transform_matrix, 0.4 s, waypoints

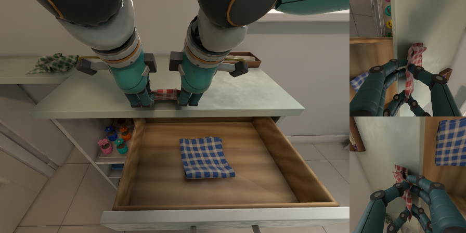R 468 -24 863, 55 12 -83, -83 0 -56, 0, tips 0 -4 142, 12 6 145, -12 8 145. L 465 70 861, 54 -3 -84, 84 -1 54, 0, tips 0 8 143, 12 -8 144, -12 -8 144. Base. Head 0 44. Camera 190 0 1045, 72 0 -69, 0 -100 0
right matrix: 0.063 -0.831 0.552 0.468 -0.993 0.003 0.117 -0.024 -0.098 -0.556 -0.826 0.863; gripper: 0.000; thumb: 0.000 -0.004 0.142; index: 0.012 0.006 0.145; middle: -0.012 0.008 0.145
left matrix: 0.023 0.843 0.537 0.465 0.999 -0.006 -0.032 0.070 -0.024 0.538 -0.843 0.861; gripper: 0.000; thumb: 0.000 0.008 0.143; index: 0.012 -0.008 0.144; middle: -0.012 -0.008 0.144
base: 0.000 0.000 0.000
head: 0.001 0.767

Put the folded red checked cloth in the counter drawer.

right matrix: 0.049 -0.892 0.450 0.454 -0.993 0.004 0.117 -0.023 -0.106 -0.453 -0.885 0.933; thumb: 0.000 0.013 0.132; index: 0.012 -0.009 0.137; middle: -0.012 -0.008 0.137
left matrix: 0.014 0.899 0.437 0.453 0.999 0.000 -0.033 0.072 -0.029 0.437 -0.899 0.931; thumb: 0.000 -0.012 0.132; index: 0.012 0.007 0.137; middle: -0.012 0.006 0.138
